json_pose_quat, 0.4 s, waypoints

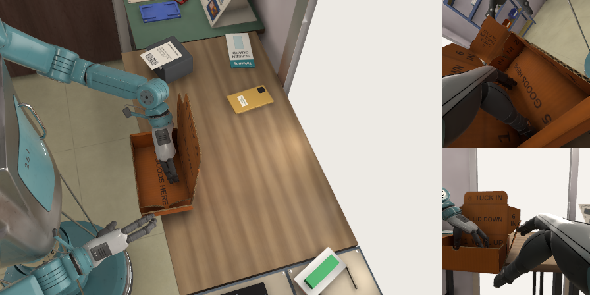R 296 -119 880, 57 62 -54, 81 -30 51, 96, tips 15 -12 123, 19 106 124, 4 106 125. L 430 56 814, 15 -3 -99, 4 100 -2, 96, tips 12 10 123, 20 -101 126, 4 -101 125. Base. Camera 330 -554 1883, 21 49 -84, 95 -29 6
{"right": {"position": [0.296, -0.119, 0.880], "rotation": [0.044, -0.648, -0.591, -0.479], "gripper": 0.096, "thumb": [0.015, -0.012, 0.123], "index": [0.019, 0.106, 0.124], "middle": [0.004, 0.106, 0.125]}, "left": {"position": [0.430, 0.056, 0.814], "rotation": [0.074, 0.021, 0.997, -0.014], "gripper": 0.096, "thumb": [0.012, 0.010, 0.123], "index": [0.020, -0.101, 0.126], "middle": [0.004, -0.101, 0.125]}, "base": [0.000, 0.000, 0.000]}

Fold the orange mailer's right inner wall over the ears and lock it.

{"right": {"position": [0.309, -0.076, 0.885], "rotation": [-0.012, -0.601, -0.640, -0.478], "thumb": [0.014, -0.012, 0.123], "index": [0.023, 0.107, 0.123], "middle": [0.004, 0.105, 0.126]}, "left": {"position": [0.428, 0.058, 0.803], "rotation": [0.067, 0.021, 0.997, -0.007], "gripper": 0.081, "thumb": [0.015, 0.004, 0.125], "index": [0.021, -0.099, 0.127], "middle": [0.004, -0.101, 0.126]}}
